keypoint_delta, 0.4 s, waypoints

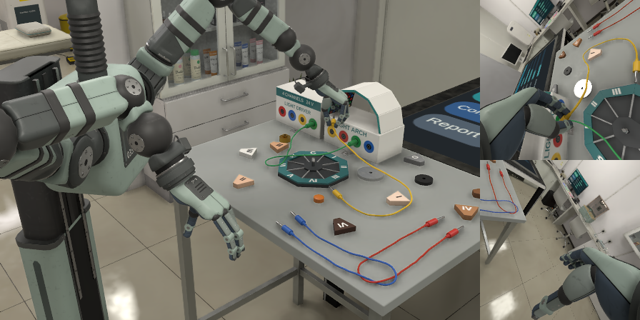R -60 518 741, 0 100 0, 88 0 -48, 81, tips 13 -10 103, 18 89 104, 3 90 105, -11 90 102. L 242 588 1387, -3 100 4, -98 -3 18, 7, tips 12 -28 105, 20 -46 105, 6 -50 105, -8 -36 47. Base. Camera 718, -1 45 89, 100 3 0

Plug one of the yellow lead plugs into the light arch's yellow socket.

R500500500500500500500500500 L475511573510499510490500498t502487496i499507498m499507497r500500500 B500500500
